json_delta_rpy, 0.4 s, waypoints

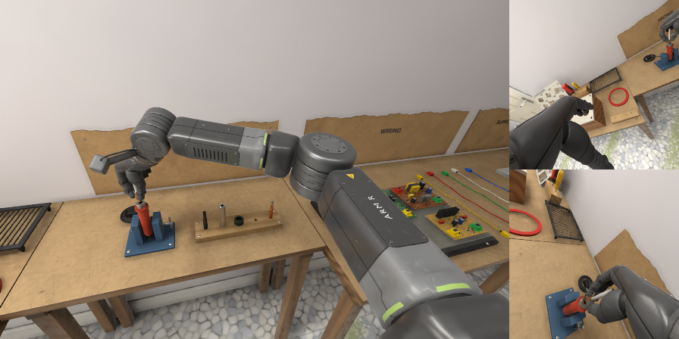R 642 -41 182, 4 -1 -100, 90 44 3, 6, tips 15 37 124, 23 58 125, 6 58 125, -10 43 56, -22 42 51. L 357 431 392, 0 0 -100, -100 0 0, 96, tips 15 12 123, 21 -106 124, 4 -106 125, -13 -107 122, -28 -104 102. Base. Head -31 28. Camera 122 -45 558, 71 -45 -54, -51 -86 5

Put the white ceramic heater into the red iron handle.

{"right": {"position": {"x": 0.5, "y": -0.3, "z": -9.7}, "rotation": {"roll": 0.0, "pitch": 0.1, "yaw": 0.0}, "grip": 0.00, "thumb": {"thumb_x": 0.6, "thumb_y": 9.1, "thumb_z": -3.3}, "index": {"index_x": -0.8, "index_y": -3.4, "index_z": -1.2}, "middle": {"middle_x": -0.2, "middle_y": -5.5, "middle_z": -2.5}, "ring": {"ring_x": -0.1, "ring_y": 0.1, "ring_z": -0.1}, "little": {"little_x": 0.3, "little_y": 0.1, "little_z": -0.2}}, "left": {"position": {"x": 0.2, "y": 0.2, "z": -0.1}}}
